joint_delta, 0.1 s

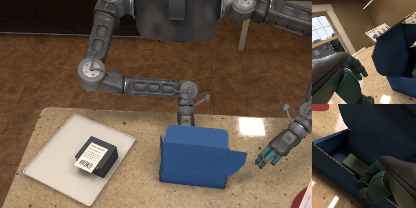R joints 71 13 -104 107 29 -86 104, 419 67 54, 0 0 -100, 100 1 0, 0, tips 15 42 123, 24 54 124, 6 53 124, -10 43 56. L joints 55 79 -76 99 -34 25 114, 544 324 150, 22 -39 -89, -71 56 -42, 47, tips 15 -16 124, 24 -77 125, 6 -78 125, -10 -40 66. Torso joints 485. Base. Camera 1222 31 1150, -67 -7 -74, -8 100 -2

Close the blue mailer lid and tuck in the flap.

R497499497497499504500501t506536478i495482491m499483489r500500500 L531472476516432476571499t500500500i500500500m500500500r500500499 B500500500
